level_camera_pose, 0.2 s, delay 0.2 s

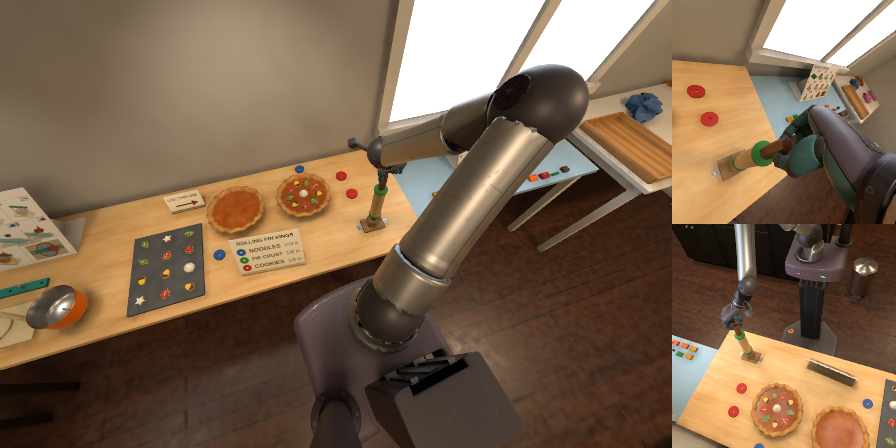R 167 661 585, 0 100 0, 55 0 83, 10, tips 15 29 124, 15 63 125, 7 45 63, -10 43 56, -22 42 50. Base. Camera 983, 0 86 51, 100 0 0
R542665396500600500555500583010t500500500i500500500m500500500r500500500l500500500 B500500500

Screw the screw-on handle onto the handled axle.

R542666396500600500600500504000t502516495i502485495
